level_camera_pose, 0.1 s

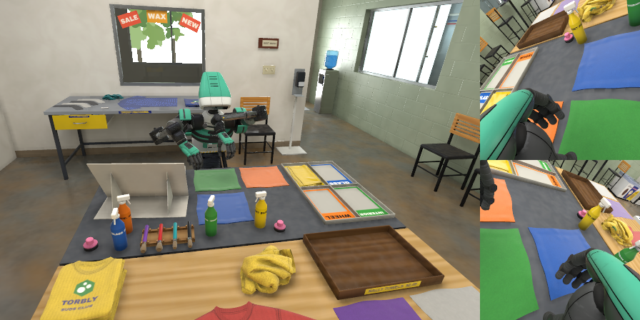R -218 651 1362, 7 99 10, 84 0 -55, 50, tips 15 15 124, 21 79 125, 4 80 126, -13 80 121, -28 82 109. L -69 654 1502, -6 99 -11, -73 3 68, 50, tips 15 -15 124, 21 -79 125, 4 -80 125, -13 -80 121, -28 -81 109. Base. Camera 806, 2 41 91, 100 -4 0
R445663590507599510584500445050t500500500i500500500m500500500r500500500l500500500 L483664626494599489427503568050t500500500i500500500m500500500r500500500l500500500 B500500500

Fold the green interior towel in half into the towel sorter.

R446663590507599510584500445050 L483664625494599489427503568049l501500500 B496500488
